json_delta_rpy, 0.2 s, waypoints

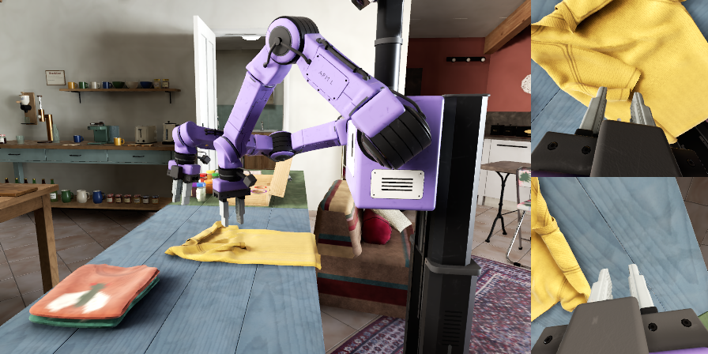R 662 -115 912, 14 2 -99, 94 -33 12, 27. L 460 6 890, -1 -4 -100, -79 -61 3, 36. Base. Camera 223 940 1197, 15 -97 -19, -99 -15 0

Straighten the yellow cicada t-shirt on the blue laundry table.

{"right": {"position": {"x": -0.2, "y": 0.1, "z": 0.1}}, "left": {"position": {"x": -13.9, "y": -17.9, "z": -11.7}, "rotation": {"roll": 1.6, "pitch": -0.1, "yaw": -8.7}}, "base": {"forward": -0.1, "left": 0.0, "turn_left": 0.0}}
